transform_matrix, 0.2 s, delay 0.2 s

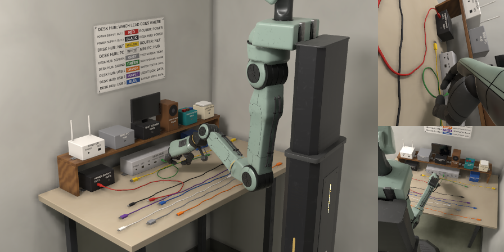R 590 -157 837, 36 -44 -82, 83 56 6, 6, tips 22 38 129, 24 75 130, 8 53 90, -14 48 79. Base. Camera -765 1601 1760, 56 -76 -32, -80 -59 0
matrix: -0.437 0.825 0.358 0.590 0.699 0.562 -0.443 -0.157 -0.566 0.056 -0.822 0.837; gripper: 0.006; thumb: 0.022 0.038 0.129; index: 0.024 0.075 0.130; middle: 0.008 0.053 0.090; ring: -0.014 0.048 0.079
base: 0.000 0.000 0.000

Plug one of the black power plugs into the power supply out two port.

matrix: -0.258 0.936 0.241 0.555 0.780 0.349 -0.520 -0.250 -0.571 0.054 -0.819 0.831; index: 0.024 0.074 0.130
